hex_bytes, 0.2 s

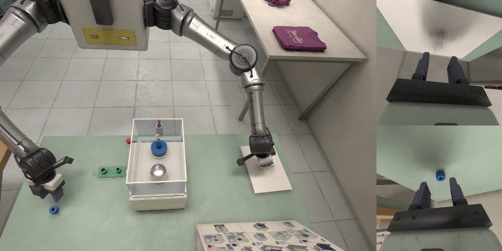R -451 793 219, -7 94 -33, 98 0 -20, 44. L 409 781 393, 47 88 6, -12 -1 99, 42. Base. Camera 877, 7 81 58, 100 -8 0

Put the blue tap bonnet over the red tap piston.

8048098DB8107EA7FA7D58008008008008008008DE800800800
